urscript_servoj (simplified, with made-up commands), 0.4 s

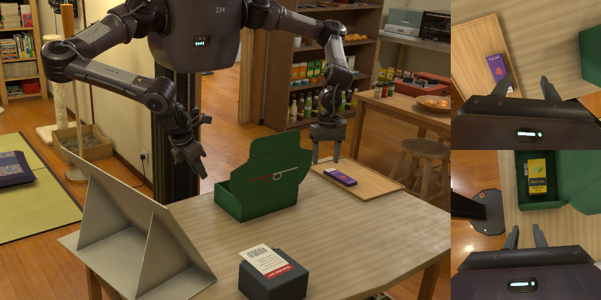R joints 45 67 -68 114 -61 -4 38, 379 -183 891, 1 43 -90, 100 -2 0, 30. L joints 62 61 -86 101 -63 -19 102, 451 273 853, 13 -6 -99, -39 -92 0, 63. Torso joints 799. Base. Camera 1417 -823 1494, -75 53 -40, 56 83 3
right: servoj([0.7818, 1.1737, -1.1796, 1.9960, -1.0637, -0.0639, 0.6657])
right: rq_move(186)
left: servoj([1.0786, 1.0658, -1.5013, 1.7682, -1.1057, -0.3268, 1.7737])
left: rq_move(108)
set_torso([0.799])
set_base([0.000, 0.000, 0.0000])

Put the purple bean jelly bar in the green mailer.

left: servoj([1.0288, 1.1466, -1.4656, 1.6887, -1.0594, -0.3090, 1.8961])
